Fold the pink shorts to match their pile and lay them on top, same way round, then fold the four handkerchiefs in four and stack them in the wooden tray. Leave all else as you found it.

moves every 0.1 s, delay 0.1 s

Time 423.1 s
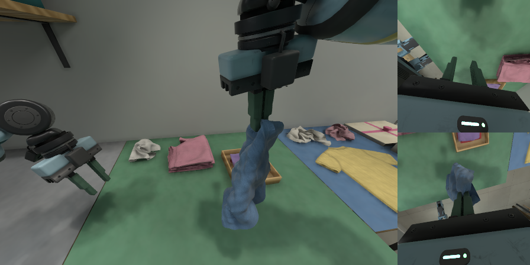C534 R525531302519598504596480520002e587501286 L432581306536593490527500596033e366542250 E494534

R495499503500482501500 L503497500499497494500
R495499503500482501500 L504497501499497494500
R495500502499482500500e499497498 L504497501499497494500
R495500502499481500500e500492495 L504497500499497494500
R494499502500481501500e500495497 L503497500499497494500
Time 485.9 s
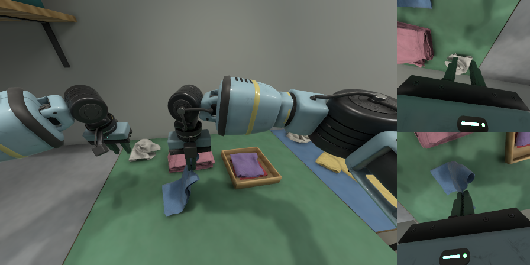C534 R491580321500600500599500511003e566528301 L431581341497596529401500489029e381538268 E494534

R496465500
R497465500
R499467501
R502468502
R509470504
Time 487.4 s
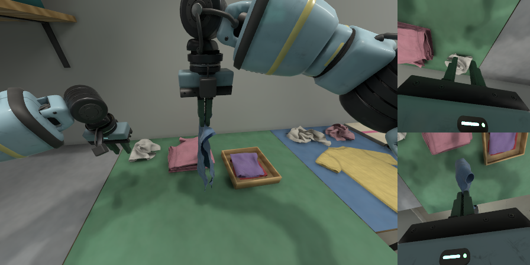C534 R501543325500600500599500513003e569512295 L431581341497596529401500489029e381538268 E494534

hold
hold
hold
hold
hold
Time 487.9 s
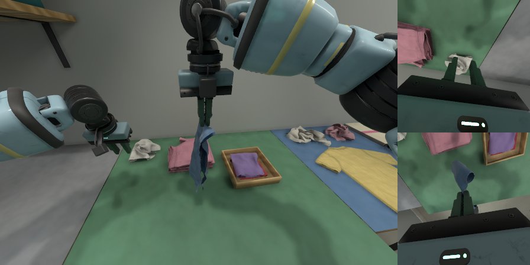C534 R501543325500600500599500513003e569512295 L431581341497596529401500489029e381538268 E494534

hold
hold
hold
hold
hold
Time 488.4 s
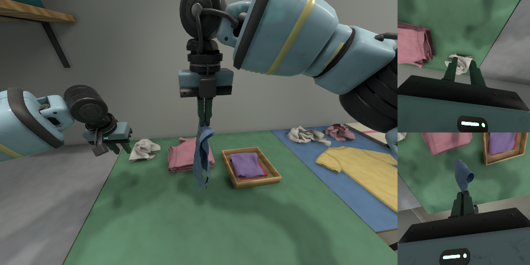C534 R501543325500600500599500513003e569512295 L431581341497596529401500489029e381538268 E494534

hold
hold
hold
hold
hold
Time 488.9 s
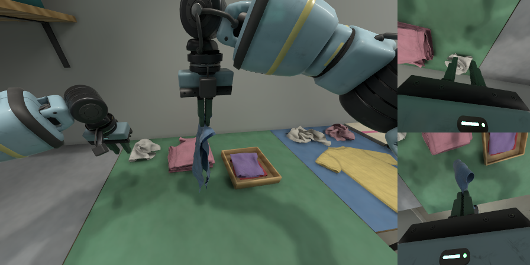C534 R501543325500600500599500513003e569512295 L431581341497596529401500489029e381538268 E494534

hold
R506499502e506493496
R513498503e512490494
R519497505e516494495
R523498507e518499497
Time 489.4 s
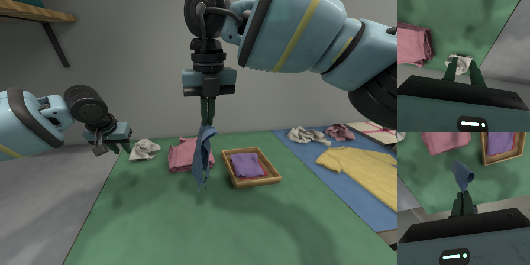C534 R504543326500600500599500513003e571509294 L431581341497596529401500489029e381538268 E494534

R526498508e519501497
R527498509500499500500
R527498510
R527498511
R527499511
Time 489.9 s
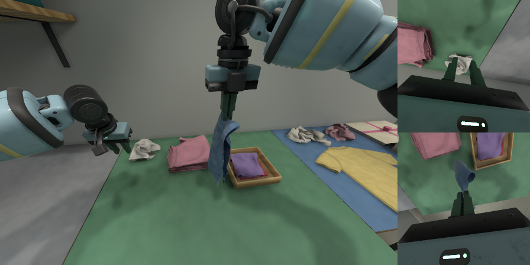C534 R517542330499600500599500514003e581510292 L431581341497596529401500489029e381538268 E494534

R527499511
R527500511
R526500512
R525500514500499500500
R525500515
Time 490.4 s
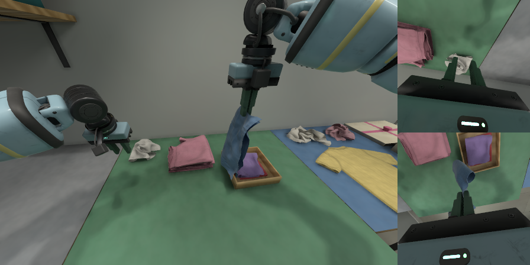C534 R532541337500600501599500514003e589512291 L431581341497596529401500489029e381538268 E494534

R525501516
R525501516
R524501517
R524501517
R524502517500499499500
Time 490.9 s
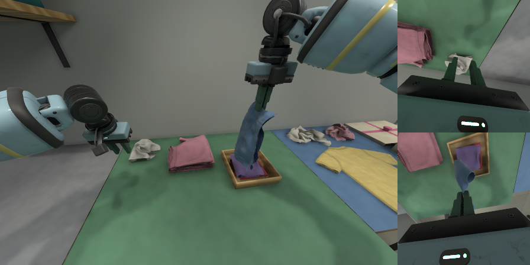C534 R545542346499600501599500514003e593514290 L431581341497596529401500489029e381538268 E494534

R525502516
R524502515
R525502514500500500500
R525503513
R525505512
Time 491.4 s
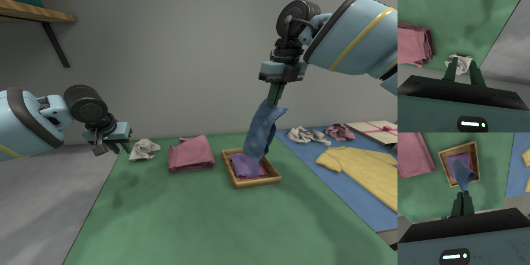C534 R559543354500600500599500515003e594515291 L431581341497596529401500489029e381538268 E494534

R524506511500499500500
R521505510
R517505508
R512504505
R507502502
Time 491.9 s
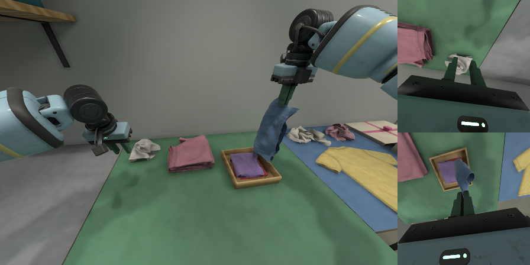C534 R571545360500600500599500516003e594517291 L431581341497596529401500489029e381538268 E494534

hold
R500500500
hold
hold
hold
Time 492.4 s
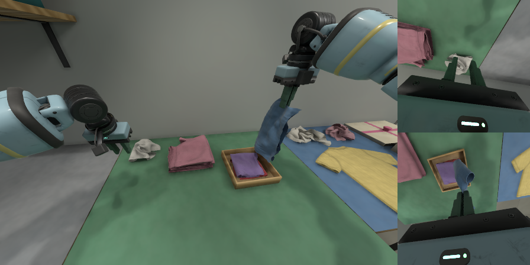C534 R573546361500600500599500516003e595518291 L431581341497596529401500489029e381538268 E494534

hold
hold
hold
hold
hold
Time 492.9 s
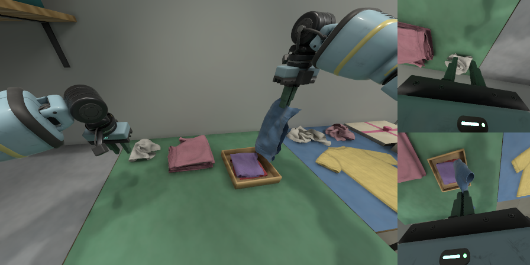C534 R573546361500600500599500516003e595518291 L431581341497596529401500489029e381538268 E494534

hold
hold
hold
hold
hold
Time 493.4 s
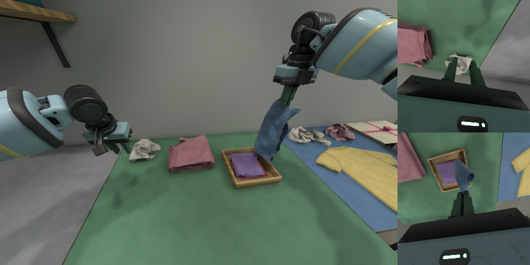C534 R573546361500600500599500516003e595518291 L431581341497596529401500489029e381538268 E494534

hold
hold
hold
hold
hold
R501505501
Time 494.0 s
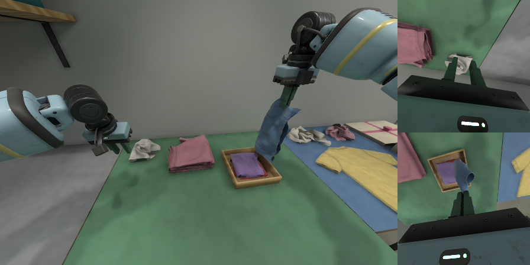C534 R573546361500600500599500516003e595518291 L431581341497596529401500489029e381538268 E494534

R502510501
R502514501
R501516501e507504498
R495519500
R490519498
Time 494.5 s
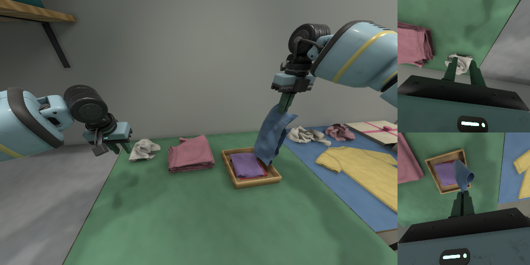C534 R573553361500600500599500516003e597520291 L431581341497596529401500489029e381538268 E494534

R487517498
R485512498
R482510497
R480509497
R479509497
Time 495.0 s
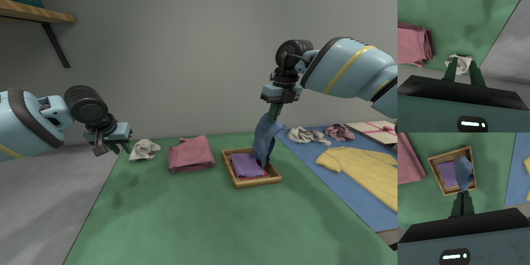C534 R565561360500600500599500516003e598523292 L431582341497596529401500489029e381538268 E494534

R480509497
R481510497
R481511497
R482512497
R482512497
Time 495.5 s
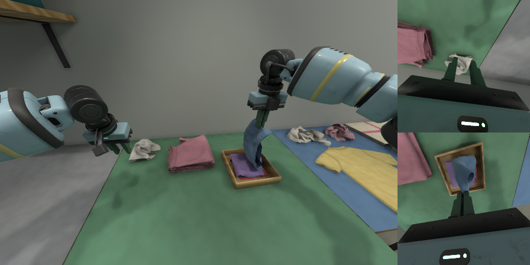C534 R554566358500600500599500516003e595525294 L431582341497596529401500489029e381538268 E494534

R483512497
R483513498
R483513498
R483513497
R483514497
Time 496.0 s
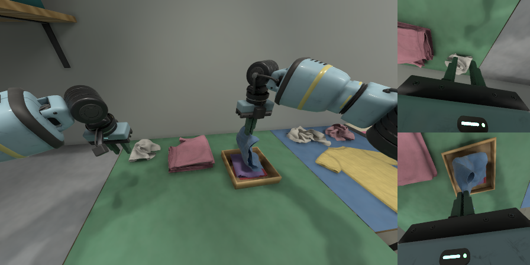C534 R544573357500600500599500516003e592528296 L431582341497596529401500489029e381538268 E494534

R484514497
R484514498
R484515498
R486514498
R488512498
